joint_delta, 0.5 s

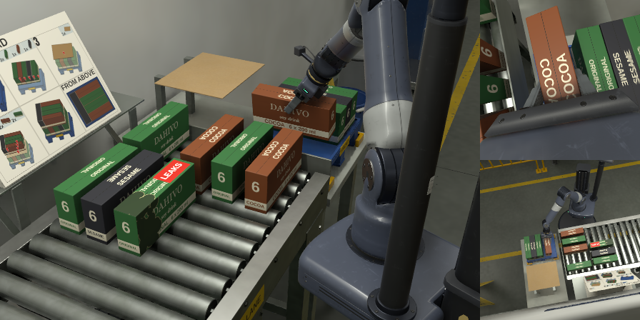R joints 36 39 87 44 34 -92, 561 -258 980, 57 6 -82, 34 -93 17, 58. Torso joints 531. Base. Camera -423 886 1699, 62 -59 -52, -69 -73 0

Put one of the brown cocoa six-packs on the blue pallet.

R514572486575465404490 B500500500
